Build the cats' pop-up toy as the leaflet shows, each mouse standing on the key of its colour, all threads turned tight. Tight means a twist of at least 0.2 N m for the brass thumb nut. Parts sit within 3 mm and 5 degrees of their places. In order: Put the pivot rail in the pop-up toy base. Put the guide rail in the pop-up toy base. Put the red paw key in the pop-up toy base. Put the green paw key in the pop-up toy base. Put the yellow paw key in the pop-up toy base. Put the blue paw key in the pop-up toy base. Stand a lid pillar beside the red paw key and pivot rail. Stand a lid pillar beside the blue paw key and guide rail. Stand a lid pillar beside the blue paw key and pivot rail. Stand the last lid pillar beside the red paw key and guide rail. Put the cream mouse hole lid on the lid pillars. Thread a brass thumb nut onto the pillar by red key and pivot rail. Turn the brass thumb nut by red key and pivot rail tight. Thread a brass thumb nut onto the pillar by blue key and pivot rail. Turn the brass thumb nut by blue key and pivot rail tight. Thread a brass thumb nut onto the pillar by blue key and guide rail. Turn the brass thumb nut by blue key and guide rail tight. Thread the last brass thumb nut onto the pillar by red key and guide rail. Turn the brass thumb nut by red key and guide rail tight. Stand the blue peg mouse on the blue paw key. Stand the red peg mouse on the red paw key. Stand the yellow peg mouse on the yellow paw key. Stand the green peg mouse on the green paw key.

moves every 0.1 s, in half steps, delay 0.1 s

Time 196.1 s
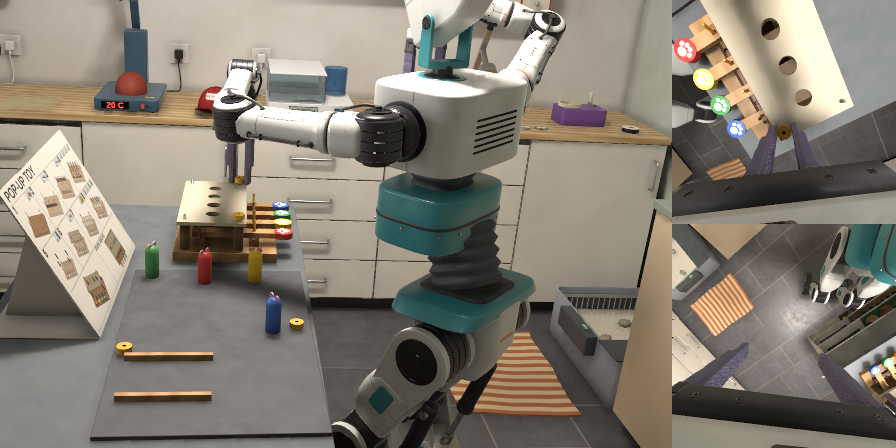C520 R560593770500600500437500422128e631544757 L447643714500600500403500523025e451586639

L500500500500508500500
L500500500500550500500
L500500500500594500500
L500500500500614500500
L500500500500618500500
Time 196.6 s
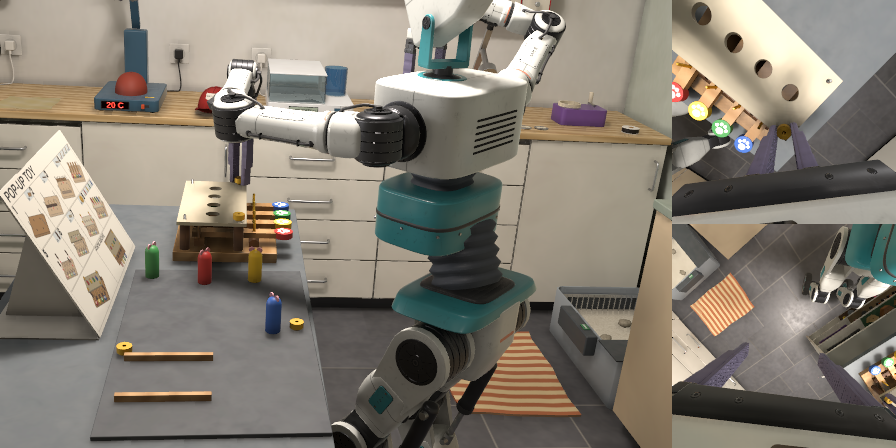C520 R560593770500600500437500422128e631544757 L447643714500600500425500566025e451585639

L500500500500616500500
L500500500500616500500
L500500500500618500500
L500500500500618500500
L500500500500616500500
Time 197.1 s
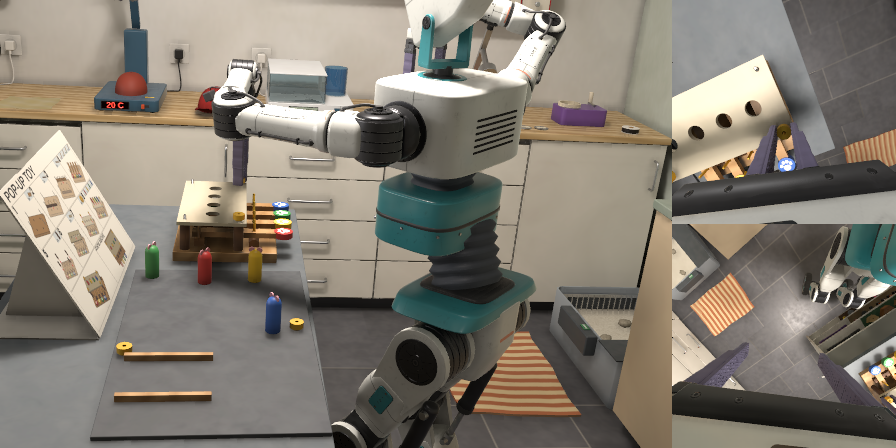C520 R560593770500600500437500422128e631544757 L447643714500600500527500596025e451584639

L500500500500616500500
L500500500500618500500
L500500500500618500500
L500500500500618500500
L500500500500618500500
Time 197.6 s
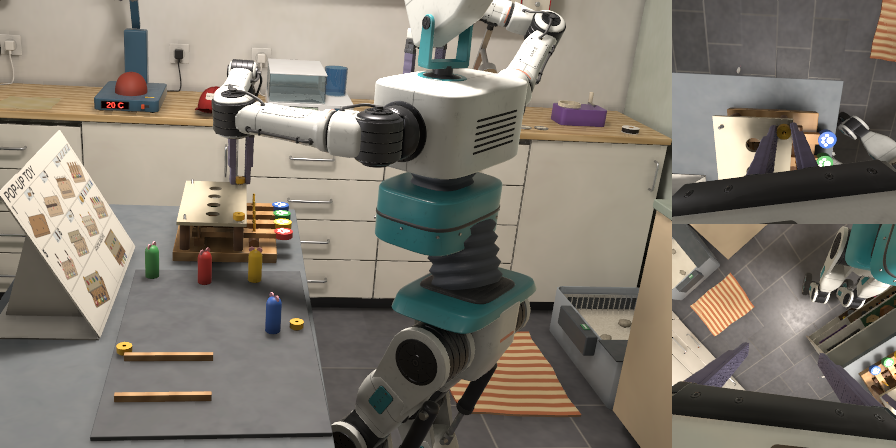C520 R560593770500600500437500422128e631544757 L447643714500600500598500518025e451583639

L500500500500616500500
L500500500500616500500
L500500500500618500500
L500500500500618500500
L500500500500616500500
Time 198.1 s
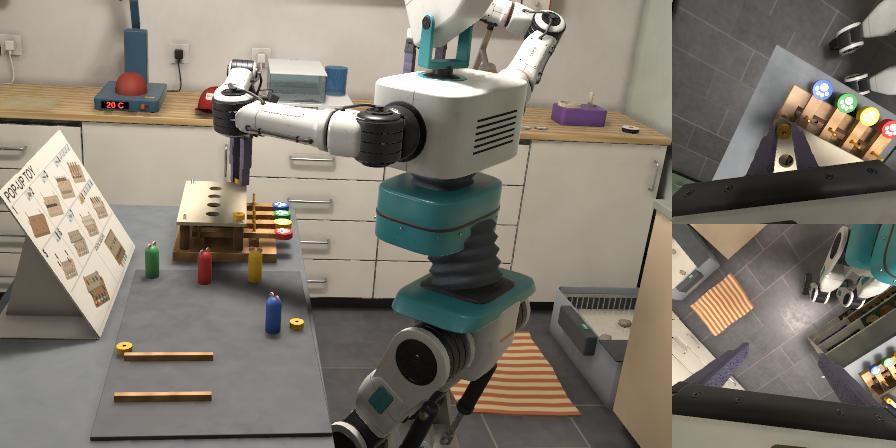C520 R560593770500600500437500422128e631544757 L447643714500600500559500419025e451583639

L500500500500616500500
L500500500500618500500
L500500500500618500500
L500500500500618500500
L500500500500616500500
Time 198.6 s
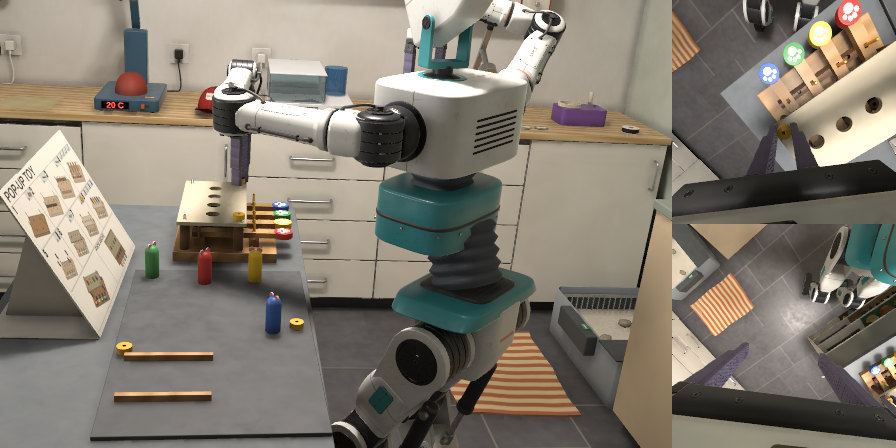C520 R560593770500600500437500422128e631544757 L447643714500600500453500412025e451582639

L500500500500616500500
L500500500500610500500
L500500500500568500500
L500500500500522500500
L500500500500504500500
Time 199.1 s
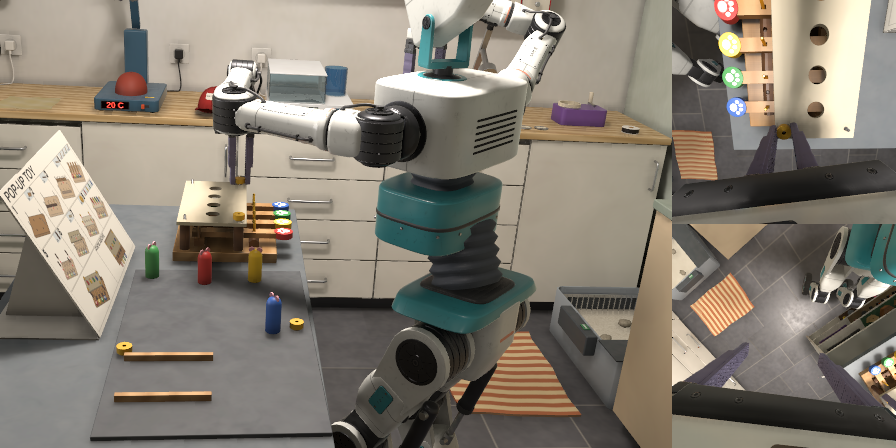C520 R560593770500600500437500422128e631544757 L447643714500600500403500478025e451582639

hold
hold
L500500500500500500510
hold
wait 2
L500500500500492500500
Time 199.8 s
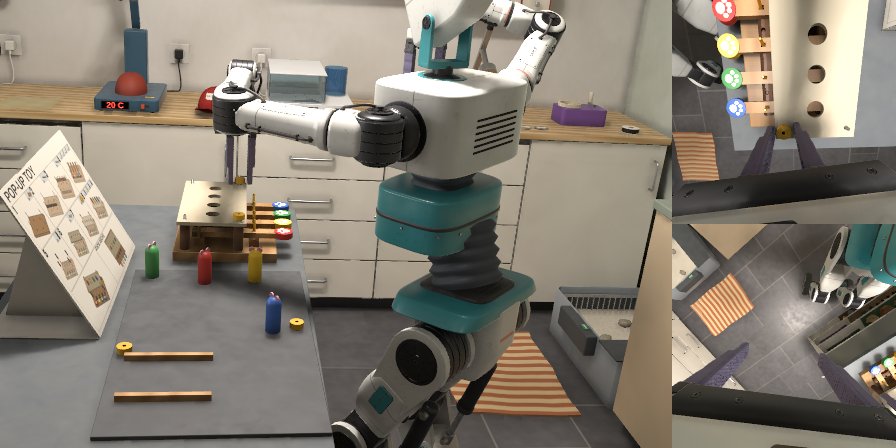C520 R560593770500600500437500422128e631544757 L447643714500600500402500478035e451582639

L500500500500450500500
L500500500500406500500
L500500500500386500500
L500500500500382500500
L500500500500382500500
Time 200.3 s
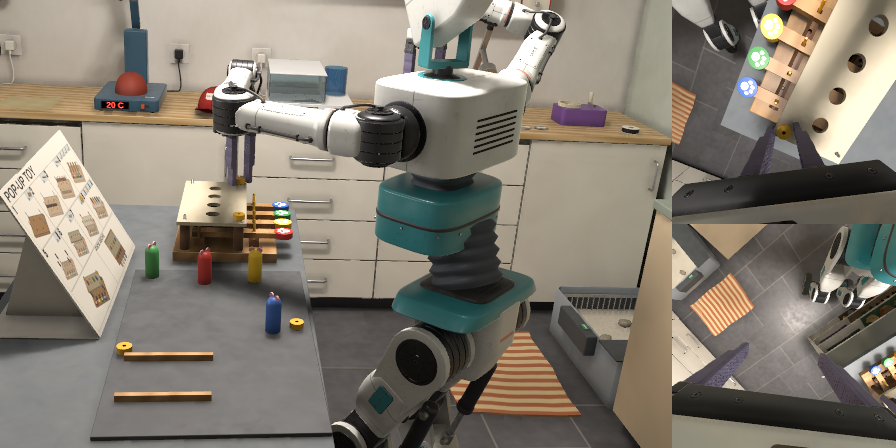C520 R560593770500600500437500422128e631544757 L447643714500600500431500427035e451582639

L500500500500384500500
L500500500500384500500
L500500500500382500500
L500500500500382500500
L500500500502384501500
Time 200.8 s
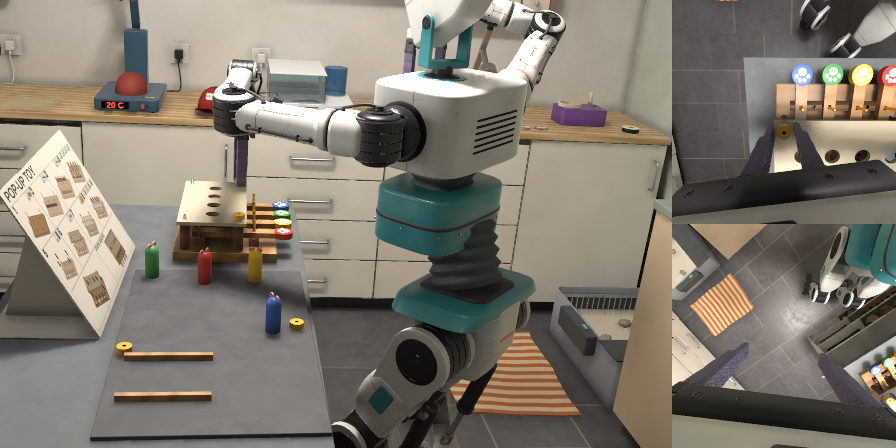C520 R560593770500600500437500422128e631544757 L447643714500600500536500407035e451582639

L501500498502384501500
L501500498501384498500
L500500500501384498500
L500500500500382500500
L500500500500382500500
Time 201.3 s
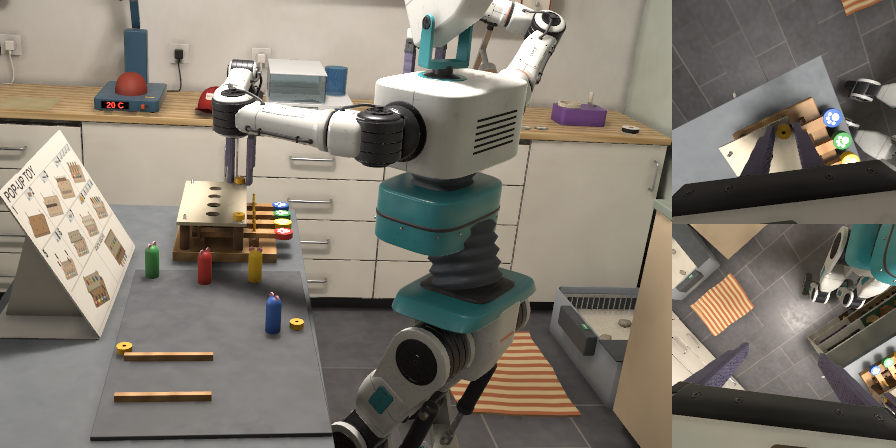C520 R560593770500600500437500422128e631544757 L447643714500600500600500491035e451583639

L502500501500384500500
L500502500500384500500e502512504
L500500500500382500500
L500500500500382500500
L500500500500384500500
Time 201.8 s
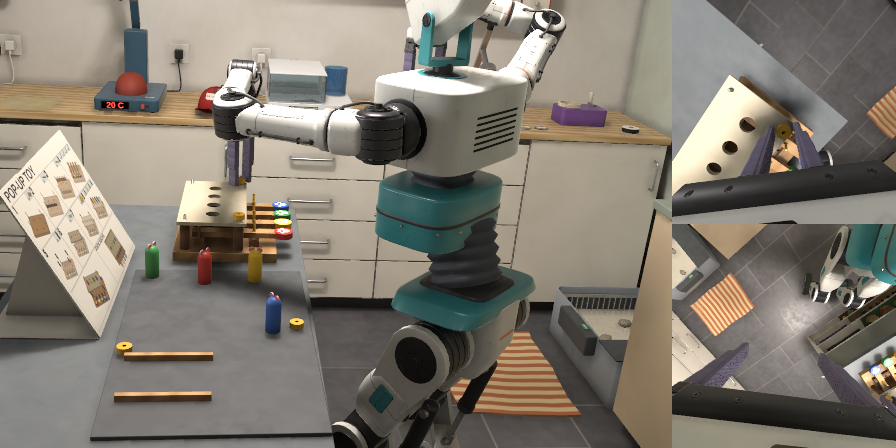C520 R560593770500600500437500422128e631544757 L447643714500600500551500586035e451585639

L500500500500384500500
L500500500500382500500
L500500500500382500500
L500500500500384500500
L500500500500384500500
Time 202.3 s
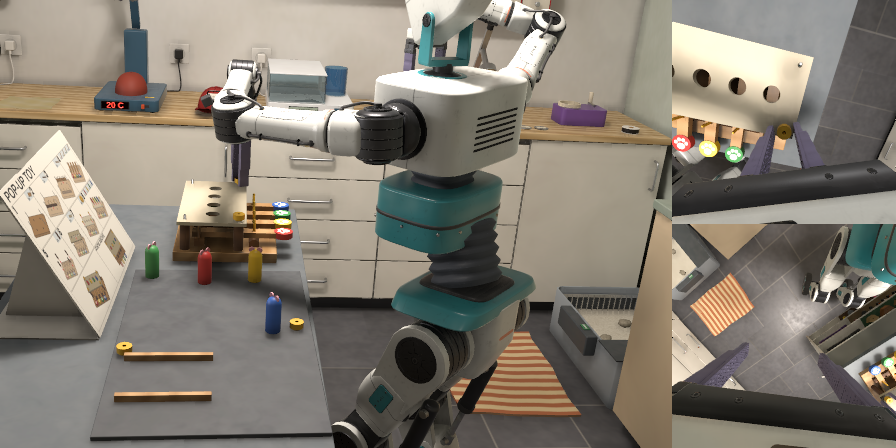C520 R560593770500600500437500422128e631544757 L447643714500600500445500583035e451586639

L500500500498392499500
L500500500498432499500
L500500500500476500500
hold
hold
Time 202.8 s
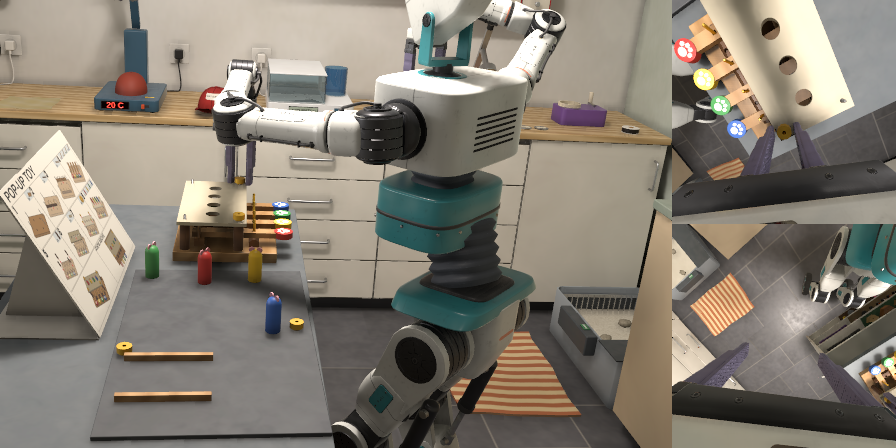C520 R560593770500600500437500422128e631544757 L447643714500600500403500523035e452587639

L500500500500500500465
hold
hold
hold
L500500500500510500500
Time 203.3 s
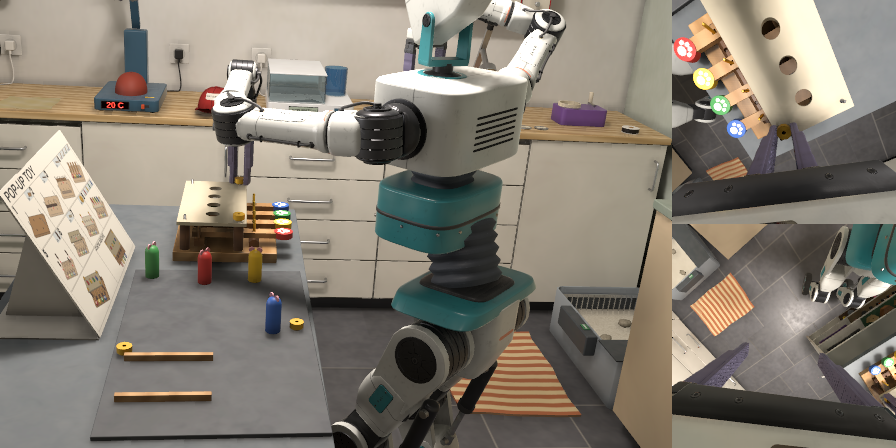C520 R560593770500600500437500422128e631544757 L447643714500600500403500523024e452587639

L500500500500550500500
L500500500500594500500
L500500500500614500500
L500500500500616500500
L500500500500616500500
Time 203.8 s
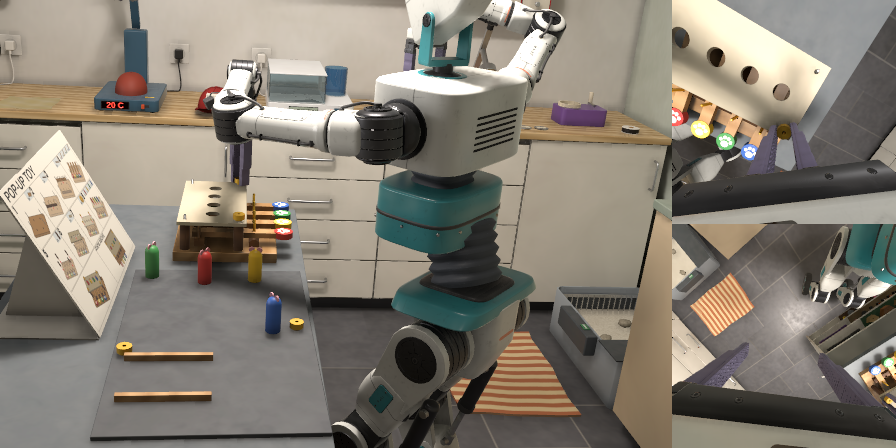C520 R560593770500600500437500422128e631544757 L447643714500600500441500581024e452586639

L500500500500618500500
L500500500500618500500
L500500500500618500500
L500500500500618500500
L500500500500616500500
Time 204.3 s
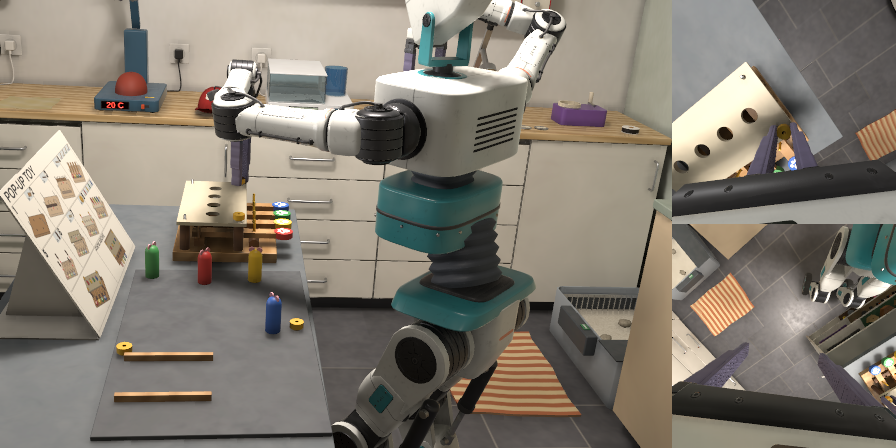C520 R560593770500600500437500422128e631544757 L447643714500600500548500588024e451585639

L500500500500616500500
L500500500500618500500
L500500500500618500500
L500500500500616500500
L500500500500616500500
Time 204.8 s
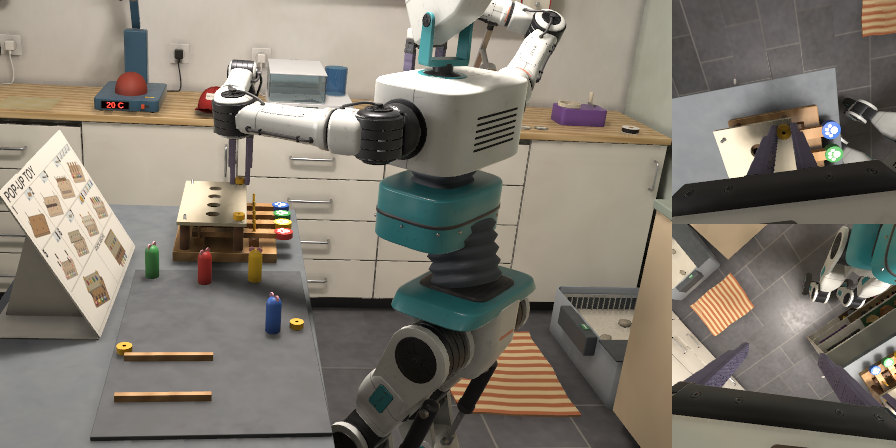C520 R560593770500600500437500422128e631544757 L447643714500600500600500496024e451583639

L500500500500618500500
L500500500500618500500
L500500500500618500500
L500500500500618500500
L500500500500616500500
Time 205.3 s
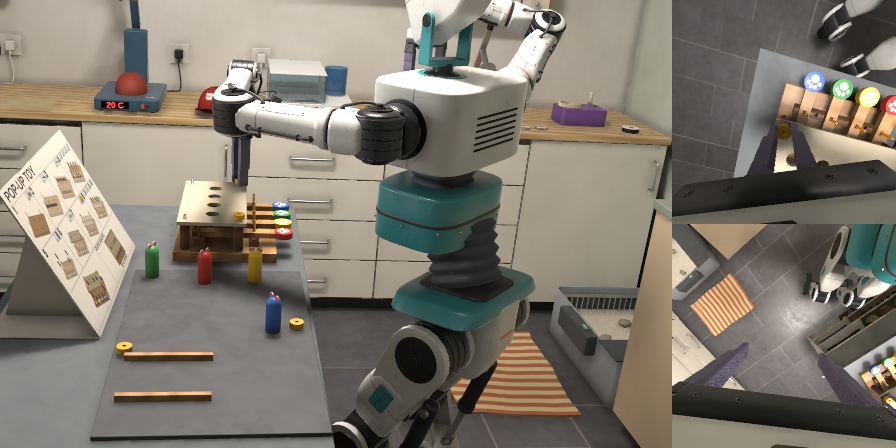C520 R560593770500600500437500422128e631544757 L447643714500600500539500408024e451582639

L500500500500616500500
L500500500500618500500
L500500500500618500500
L500500500500616500500
L500500500500616500500
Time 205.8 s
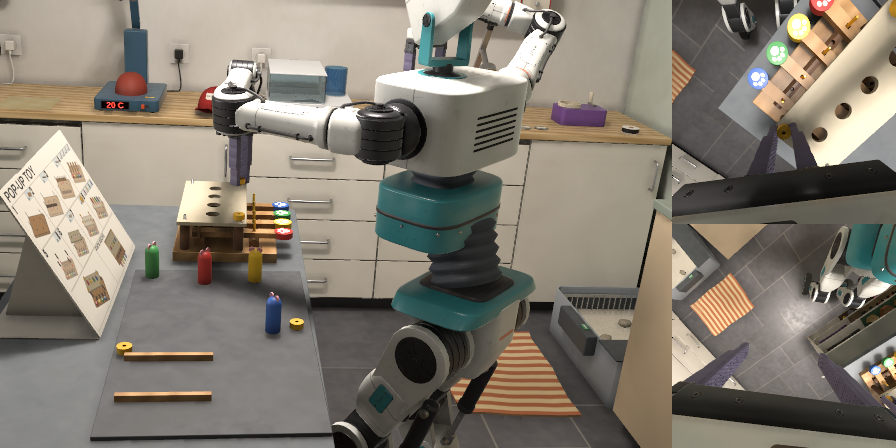C520 R560593770500600500437500422128e631544757 L447643714500600500434500425024e451582639

L500500500500610500500
L500500500500568500500
L500500500500524500500
hold
hold
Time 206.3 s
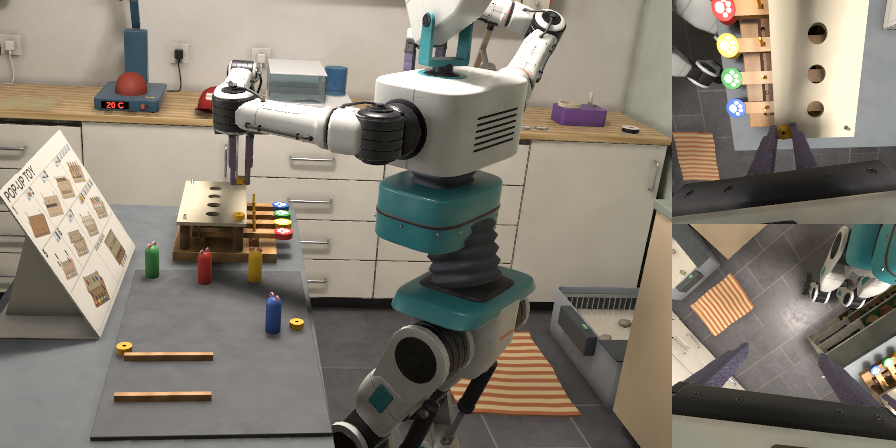C520 R560593770500600500437500422128e631544757 L447643714500600500402500479024e451581638

L500500500500500500511
hold
hold
hold
L500500500500490500500
L500500500500450500500
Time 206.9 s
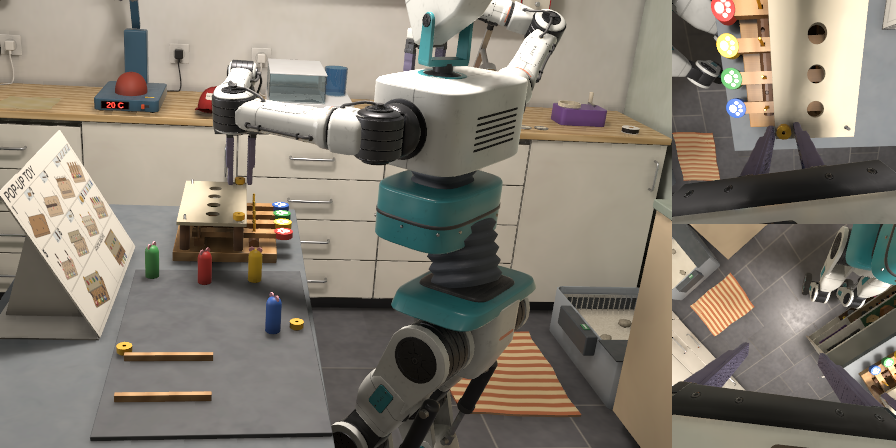C520 R560593770500600500437500422128e631544757 L447643714500600500402500478035e451581638

L500500500500406500500
L500500500500386500500
L500500500500384500500
L500502500500384500500
L500502500500382500500
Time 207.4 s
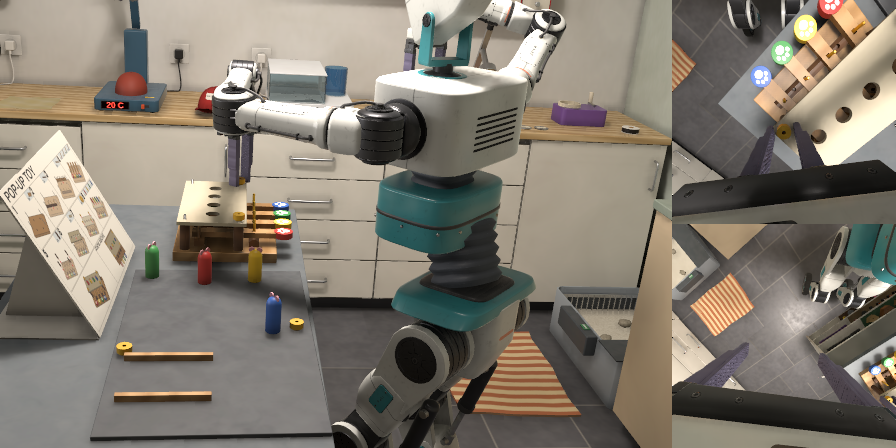C520 R560593770500600500437500422128e631544757 L447643714500600500459500409035e451582639

L502500501500382500500
L502500501500384500500
L501500498500384500500
L500500497500382500500
L498500499502382501500
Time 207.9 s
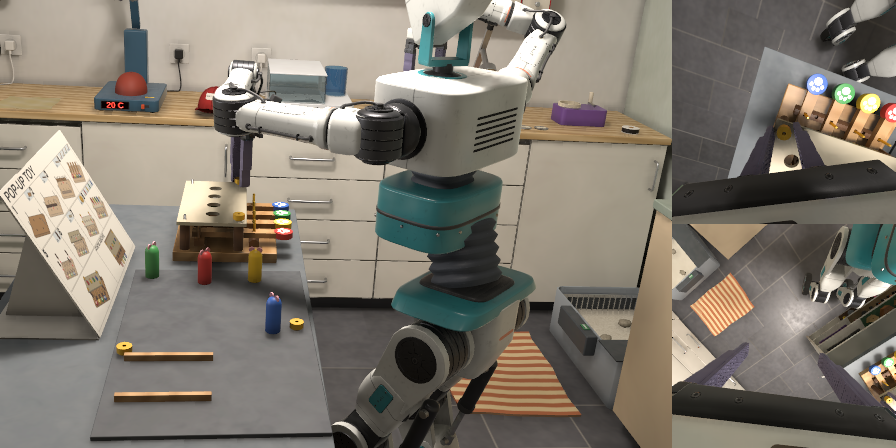C520 R560593770500600500437500422128e631544757 L447643714500600499564500423035e451582639

L500500500502382501500
L500500500500384500500
L500500500500384500500
L499500502502382501500
L500500500502382501500
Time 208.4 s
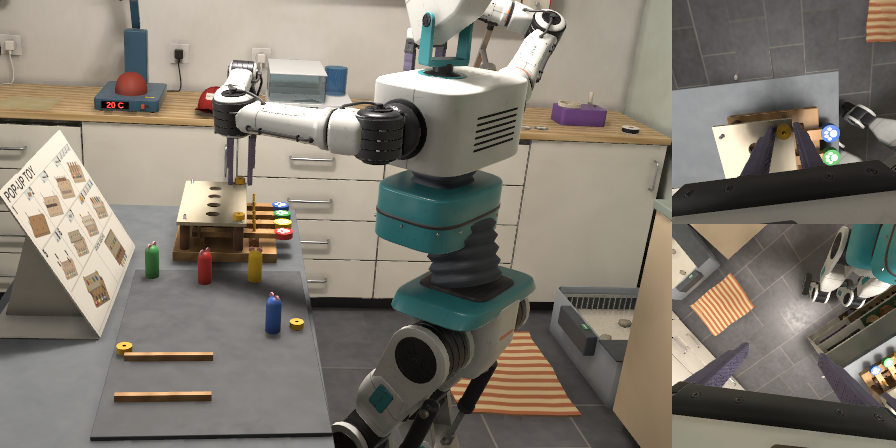C520 R560593770500600500437500422128e631544757 L447643714500600500597500525035e451583639

L500500500500384500500
L500500500500384500500
L502500501500382500500
L500500500500382500500
L500500500500384500500e501512498
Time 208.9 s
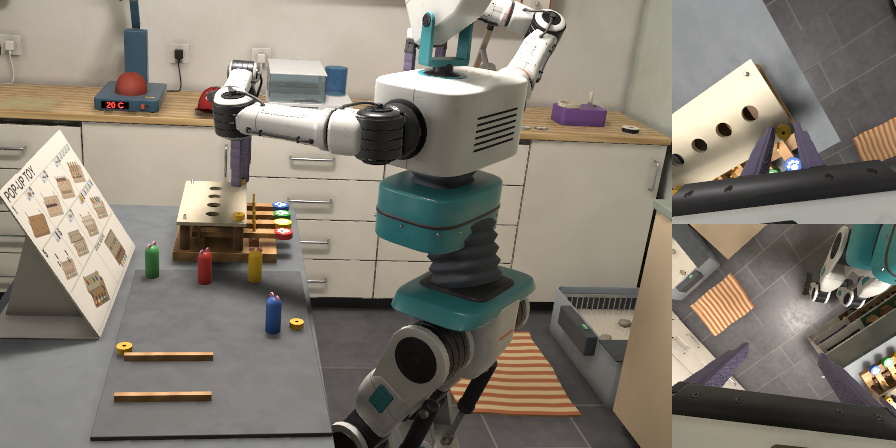C520 R560593770500600500437500422128e631544757 L447643714500600500520500598035e451584639

L500500500500384500500
L500500500500384500500
L500500500500382500500
L500500500500382500500
L500500500500392500500
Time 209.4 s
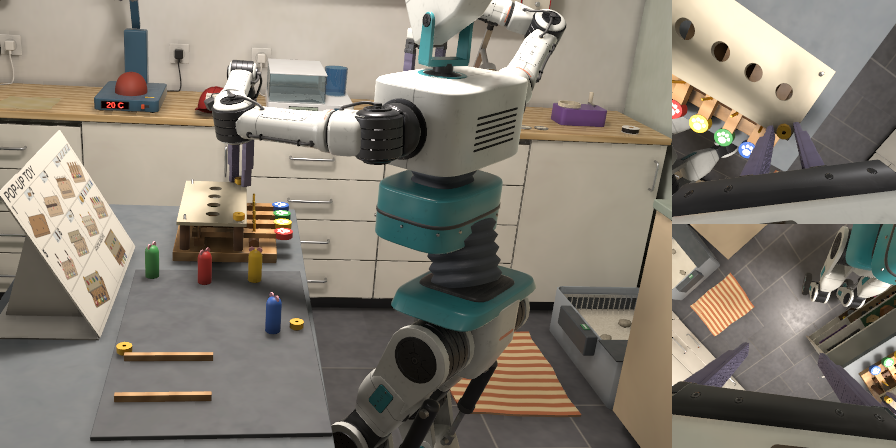C520 R560593770500600500437500422128e631544757 L447643714500600500420500560035e452586639

L500500500500434500500
L500500500500476500500
hold
hold
L500500500500502500465
hold
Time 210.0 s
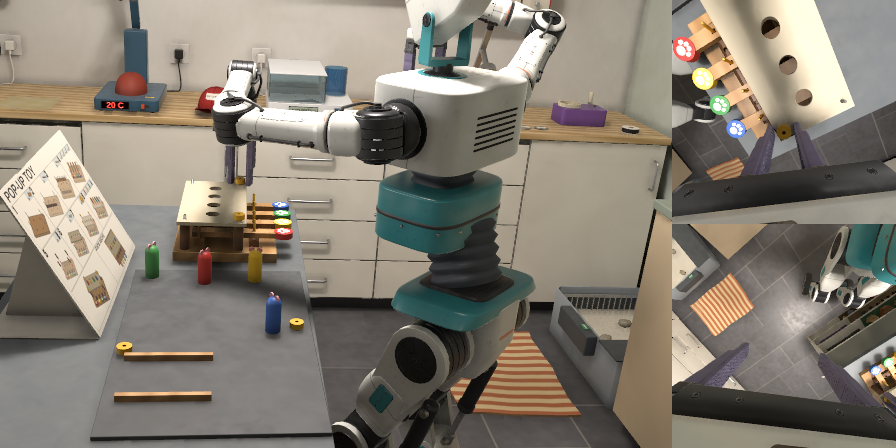C520 R560593770500600500437500422128e631544757 L447643714500600500403500523035e452587639

hold
hold
L500500500500508500500
L500500500500550500500
L500500500500594500500
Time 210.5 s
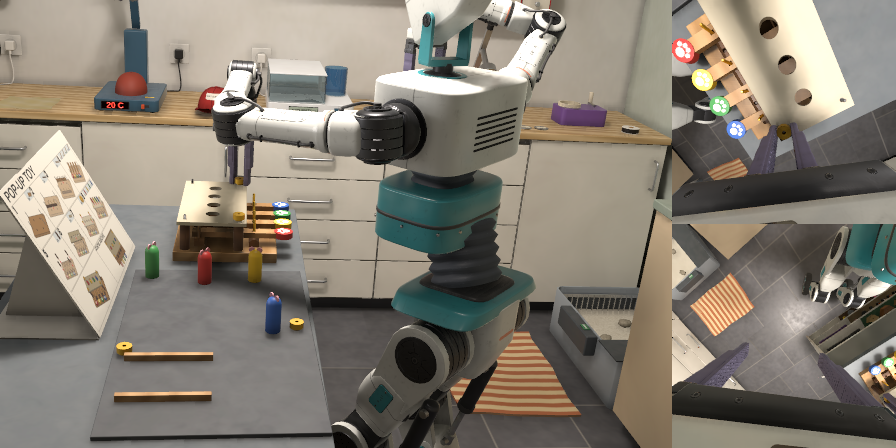C520 R560593770500600500437500422128e631544757 L447643714500600500403500526024e452587639

L500500500500612500500
L500500500500616500500
L498500499500618500500
L500500500500618500500
L500500500500616500500
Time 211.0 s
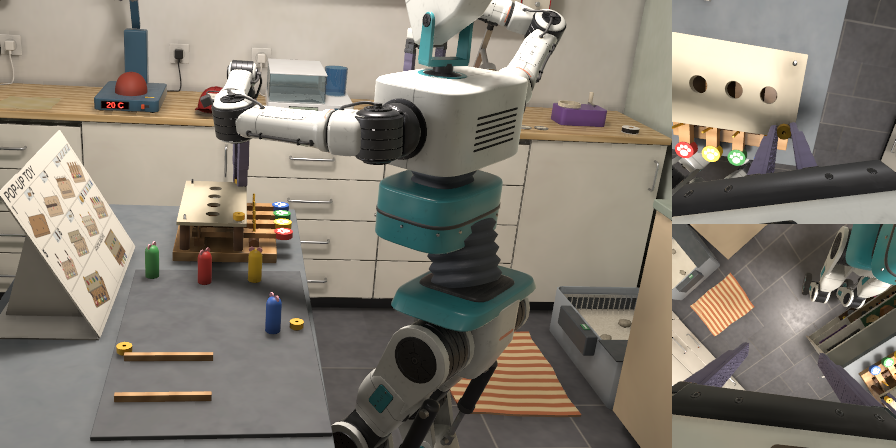C520 R560593770500600500437500422128e631544757 L447643714500600500472500596023e451585639

L500500500500616500500
L500500500500618500500
L500500500500618500500
L500500500500618500500
L500500500500618500500
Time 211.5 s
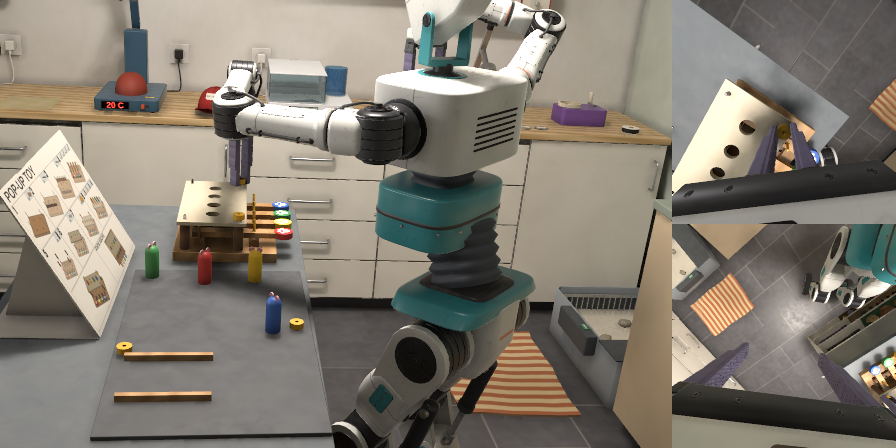C520 R560593770500600500437500422128e631544757 L447643713500600500574500567023e451584639

L500500500500616500500
L500500500500616500500
L500500500500618500500
L500500500500618500500
L500500500500618500500
